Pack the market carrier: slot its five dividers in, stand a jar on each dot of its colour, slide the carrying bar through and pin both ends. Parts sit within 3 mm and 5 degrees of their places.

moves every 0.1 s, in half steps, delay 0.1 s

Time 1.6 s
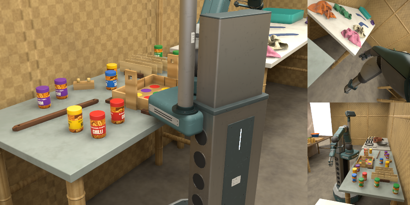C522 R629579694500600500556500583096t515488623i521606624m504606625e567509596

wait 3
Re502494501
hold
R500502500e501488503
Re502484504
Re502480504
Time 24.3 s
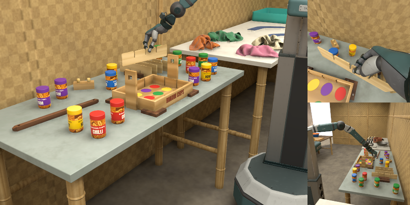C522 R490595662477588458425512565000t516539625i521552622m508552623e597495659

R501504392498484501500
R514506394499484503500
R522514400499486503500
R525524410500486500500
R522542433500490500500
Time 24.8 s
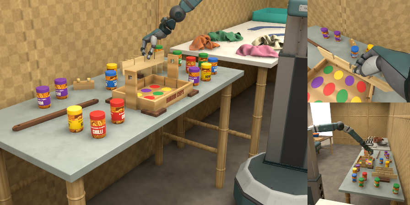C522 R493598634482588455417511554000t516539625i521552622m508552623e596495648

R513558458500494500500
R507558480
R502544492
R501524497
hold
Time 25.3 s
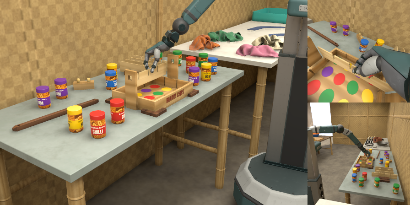C522 R495611627485588454415512551000t516539625i521552622m508552623e596505645

hold
hold
hold
hold
hold
hold
R500500500
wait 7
R497504502
R496508505
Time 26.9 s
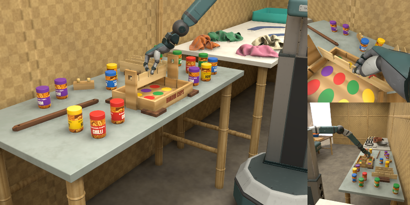C522 R495611627485588454415511551000t516539625i521552622m508552623e596506645

R497512504
R499512503501500502500
R500508500
hold
R500498500500500500500
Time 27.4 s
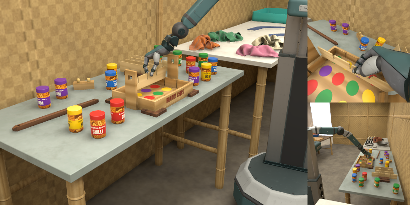C522 R495614627484588455414511551000t516539625i521552622m508552623e596509645

hold
hold
hold
R500506500
R500510500
R502508499
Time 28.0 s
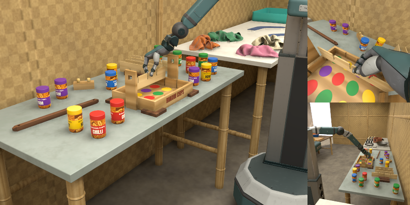C522 R495614627484588455414511551000t516539625i521552622m508552623e596510645

hold
hold
hold
hold
R500508500
R500516500
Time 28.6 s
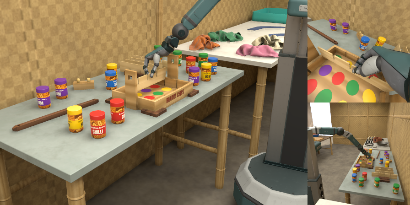C522 R495615627484588455414511551000t516539625i521552622m508552623e596510645

R500522500
R499524498
R499528498
R499528498
R499532498501500497500
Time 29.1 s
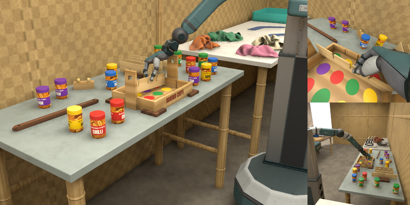C522 R494620628483587454414510551000t516538625i521550621m508551623e596516645

R502534499
R503534498
Ri499495499m498503503
Ri499493499m498505505
Ri499489497m498506505
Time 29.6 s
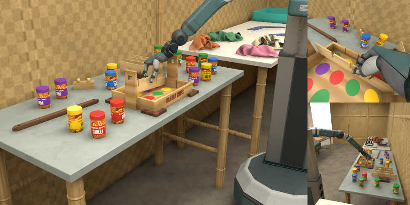C522 R494622627484588454415511551000t517539625i520551622m507552624e597520645

Ri499485493m497503502
Ri499482491m497499499
Rm498496497
hold
Rt500520492i499494496m501498498
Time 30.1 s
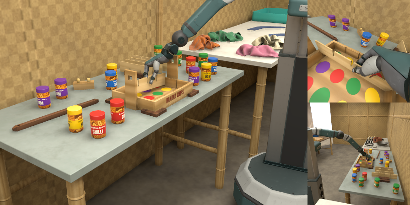C522 R495623627484588454415511551000t519540625i522553624m503555625e597520645

Rt499507498i498498499m501500501
Rt499499500i498501500m500502501
Rt499497500i499503501m500504501
R499504503t499495499i499504500m499506500
R501486502t498486499i500515501m500512500
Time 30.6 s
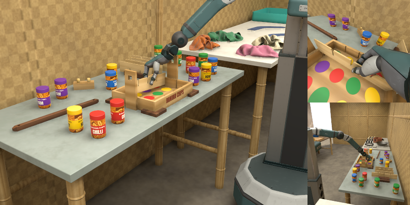C522 R495625627485588455415511551004t518537625i521556624m503557626e597521645

R501472502499502498500t497487499i500511501m501509500
R501468502t498492500i501506501
R501472502t499499500
R500482500
hold
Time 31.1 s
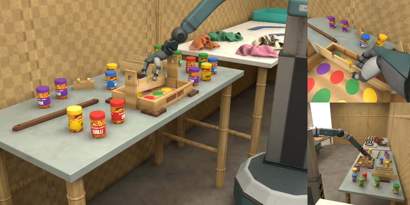C522 R495618628485588454415512551026t516526624i521566625m504567626e596513645

Ri500501500
hold
hold
R502506499
R502510499
R502508499
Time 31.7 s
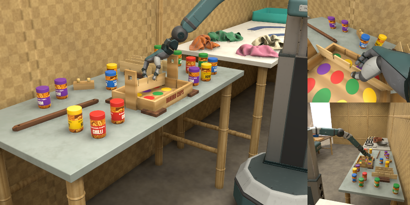C522 R495619627485588454415512551026t516526624i521567625m504567626e596514645

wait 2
R500500500
Rt500507500i500493500m500494499
Rt502521498i500485497m500487499
Rt502519497i500484496m500487498
Ri499485494m500491498
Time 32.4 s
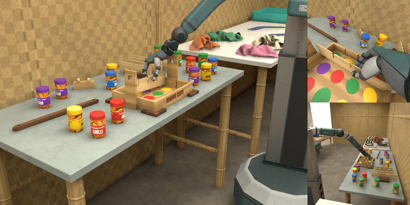C522 R495619627485588454415512551005t516538624i521557624m504559625e596514645

Rt501511497i498484494m501495499
Rt502517494i498484492m501492497
R500500500t502523491i499483491m501491497
Rt503528487i501482490m500490495
Rm500489494
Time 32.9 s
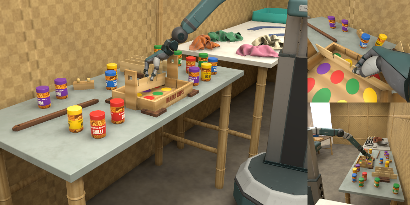C522 R495619627485588454415512551000t516539624i519552622m505553625e596515645

Ri499483490m500489493
hold
hold
hold
hold
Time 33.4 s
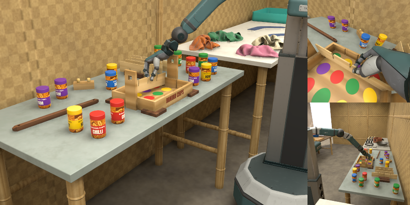C522 R495619628485588454415512551000t517539625i523551622m501552624e596515645

hold
hold
hold
R502498499
R502492499
R500488500
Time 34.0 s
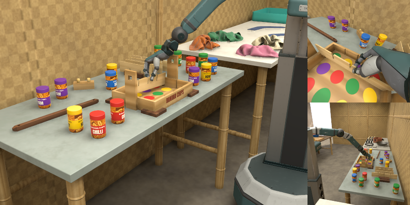C522 R495619627485588454415512551000t517539625i523551622m501552624e596514645

R500486500
R500486500
R500488500
R500488500
R500486500
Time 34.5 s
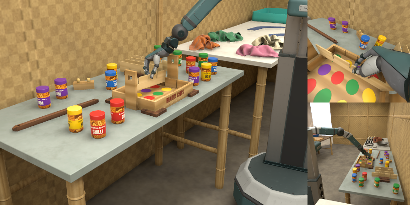C522 R495616627485588454415512551000t517538625i523551622m501552623e596511645

R500486500
R500488500
R500488500
R500488500
R500488500
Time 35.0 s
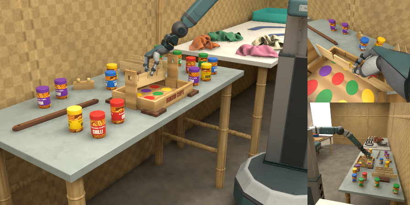C522 R495612627485588454415512551000t517538625i523551622m501552623e596507645

R501488502
R501488502
R500488500
R500488500
R502488499
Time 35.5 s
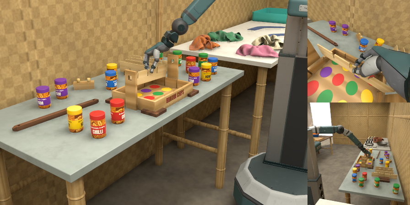C522 R495609628485588454415512551000t517538625i523551622m501552623e596504645

R502488499
R499486498
R500486500
R500490500
hold
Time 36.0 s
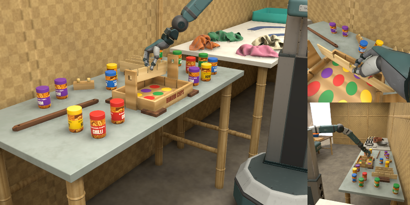C522 R495606627485588454415512551000t517538625i523551622m501552623e596501645

hold
hold
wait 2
R499510498501498497500
R498522497502496492500
R497526495503496489500
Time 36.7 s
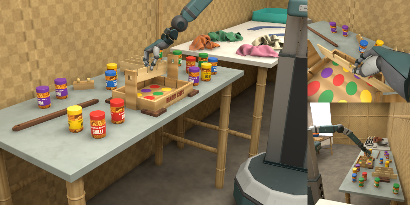C522 R495608627488589455415514550000t517538625i523551622m501552623e596504645

R497522495502496492500
hold
hold
R500498500
R500500500500500500500
hold
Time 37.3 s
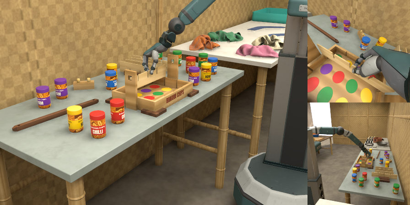C522 R495611627492589456415517549000t517538625i523551622m501552623e596509645

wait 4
R498504501
R497508504
R499510503501500502500
R501510502
R500506500
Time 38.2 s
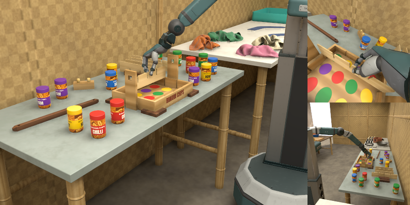C522 R494613627492590456414516549000t517538625i523551622m501551623e596511645

hold
hold
R500500500500500500500
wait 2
R500490500
R500482500
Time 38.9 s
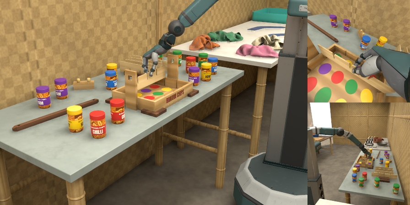C522 R494614627492590456414516549000t517538625i523551622m502551623e596511645

R500484500
hold
hold
hold
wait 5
R502504499501498502500
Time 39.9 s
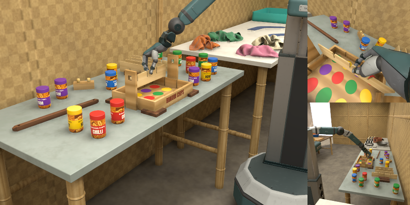C522 R494611627492590456414516549000t517538625i523551622m502551623e596509645

R502508499502496503500
R501512497502496503500
R502512499
R502508499
R500502500
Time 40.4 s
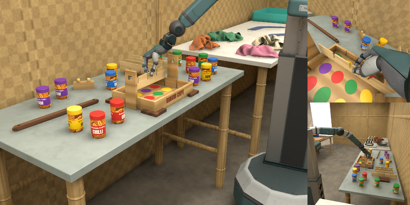C522 R494614627491590457413514547000t517538625i523551622m502551623e596511645

hold
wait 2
R500504500
R500510500
hold
hold
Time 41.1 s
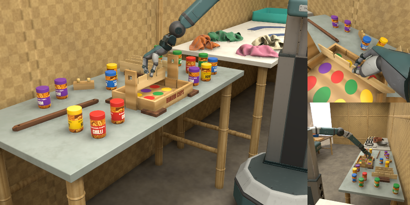C522 R494615627491590457413514547000t517538625i523551622m502551623e596512645

hold
hold
hold
R500508500
R500516500
R500522500
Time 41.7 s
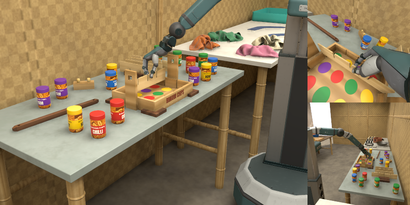C522 R494617627491590457413514548000t517538625i523551622m502551623e596514645

R499526498
R499528498
R498528497
R498532497499500498500
R501534497
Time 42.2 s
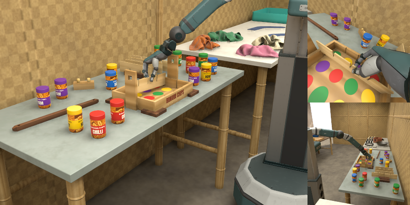C522 R494621627490590457413513548000t517536625i522548620m502549621e597520645

R502532496i498494499m501506504
Ri497492498m501510506
Ri497491498m501512506
Rm503506503
Ri500484493m502497499
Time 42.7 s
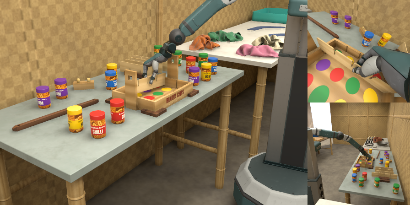C522 R494623626490590457413514548002t517540624i519553624m504560627e597523645

Ri501482491m500493497
hold
hold
Rt501514495i501496498m500499500
Rt499500500i499500500m501501501
R499512503t499498500i499502500m501504501
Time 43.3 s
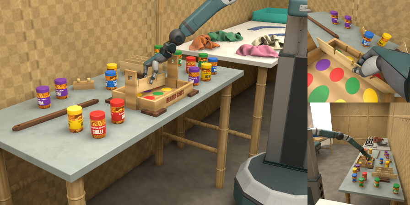C522 R494623627490590457413514548000t518539624i519553624m504554625e597523645

R499506503t499496499i498504500m501506500
R501488502497504502500t499490500i499512501m500511500
R504472503494506506500t498488499i501511501m500510499
R505468504494506506500t498491500m499506500
R504472502496506505500t499497500
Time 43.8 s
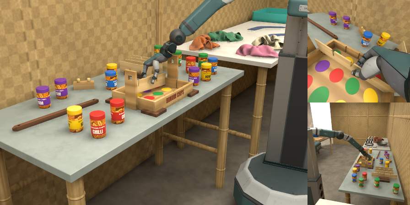C522 R495621627487589455414513550023t516527624i518564625m505566625e596516645

R503484501i502502500
R502494499498502501500i502501501
hold
hold
hold
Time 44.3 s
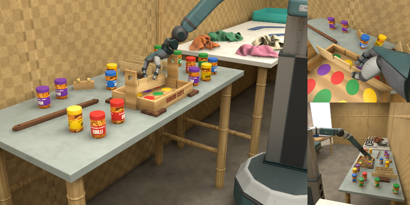C522 R495618627484587454415512552026t515526624i521567626m504567626e596513645

R502506499
R502512499
R502510499
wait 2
R500500500
hold
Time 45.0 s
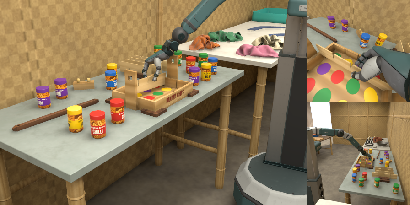C522 R495619627484587454415513552026t515526624i521567626m504567626e596514645

Rt502517499i500490500m500488499
Rt502521498i500484496
Rt502517497i500482494m500488498
Rt501509497i499487494
Rt501513495i498482491m500493498
Rt502520492i498482490m501491496
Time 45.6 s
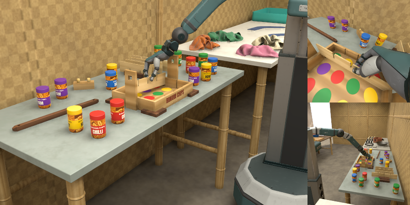C522 R495620627485587454415513552000t517539624i521554623m504555625e596515645

Rt502526488i497483490m501490495
Rt503530486i496483490m501490494
Rt503529487m500490494
Rm500489493
hold
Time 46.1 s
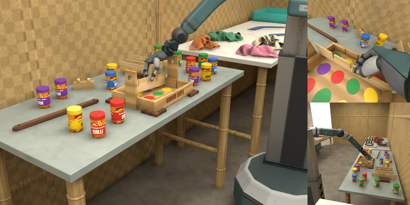C522 R495619627484587454415512552000t516539624i520552622m504553624e596515645

hold
hold
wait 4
R500498500
R500492500
R501488502
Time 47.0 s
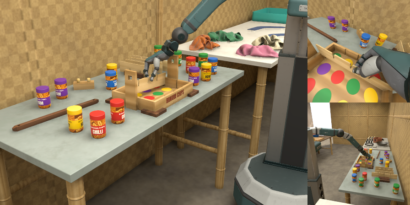C522 R495619627485587454415513552000t516539624i520552622m504553624e596514645

R501486502
R500486500
R500486500
R500488500
R500488500
